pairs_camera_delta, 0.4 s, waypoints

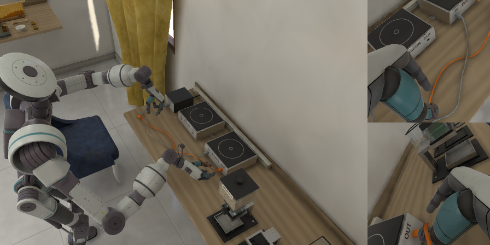R 153 266 1842, 82 2 58, 38 74 -55, 17, tips 22 32 153, 23 84 155, 9 55 93. L -192 -66 2041, -29 85 44, -94 -17 -28, 15, tips 21 -33 154, 23 -83 155, 9 -54 93. Base. Camera 1561, 0 -72 -70

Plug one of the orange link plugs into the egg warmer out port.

R: position x=-4 y=+0 z=+0 grip=-1 thumb thumb_x=+0 thumb_y=+2 thumb_z=+0 index index_x=-1 index_y=+0 index_z=+1 middle middle_x=+0 middle_y=+0 middle_z=+0 | L: position x=-2 y=+0 z=+3 grip=-2 thumb thumb_x=+0 thumb_y=-2 thumb_z=+0 index index_x=+0 index_y=+0 index_z=+0 middle middle_x=+0 middle_y=+0 middle_z=+0 | base forward=+0 left=+0 turn_left=+0.0
